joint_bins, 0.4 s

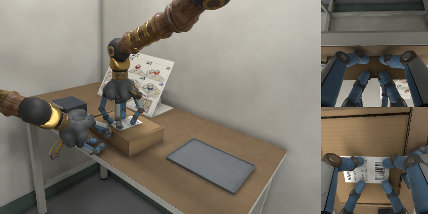R joints 33 71 -121 92 63 -61 -39, 629 -127 881, 6 -2 -100, -36 93 -4, 65, tips 0 -45 179, 39 -2 177, -1 39 177, -44 -2 179. L joints 54 26 -130 96 -32 -58 33, 534 -91 838, 75 -25 -61, -18 81 -56, 41, tips 0 30 179, 30 0 179, 0 -30 179, -30 0 179. Torso joints 561. Base. Camera -150 -555 1319, 87 30 -38, 36 -93 9

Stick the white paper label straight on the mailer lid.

129 128 127 132 123 127 133 95 128 129 128 132 129 129 128 131 129 128 129 128 128 128 128 128 128 128 128 52 128 128 128 128 128 128 128 128 128 128 128 128 128 128 128 128
